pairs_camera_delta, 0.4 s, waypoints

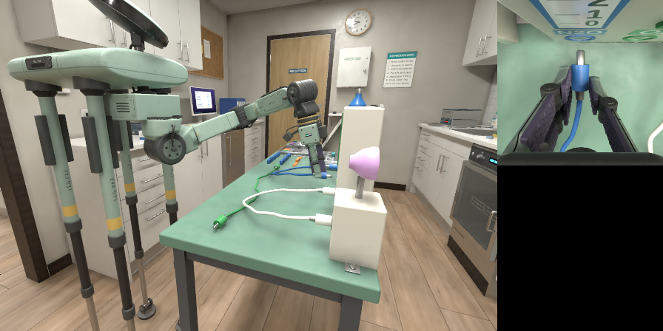R 218 17 729, 24 96 15, -38 24 -89, 20. Base. Camera 1154, 0 -97 -26

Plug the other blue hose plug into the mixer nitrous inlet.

position x=+8 y=+2 z=-2 rotation rx=+0.1 ry=-0.5 rz=-0.1 grip=-20 | base forward=+0 left=+0 turn_left=+0.0
